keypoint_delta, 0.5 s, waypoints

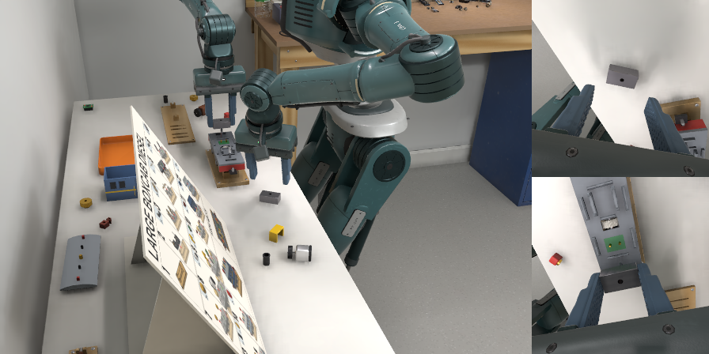R -101 539 1211, 0 100 0, -97 0 -23, 40. L 10 572 1016, 8 97 25, -95 0 30, 58. Base. Camera 1485, 0 49 87, 100 0 0

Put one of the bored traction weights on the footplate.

R500511500491501497510501502 L500500500 B500500500
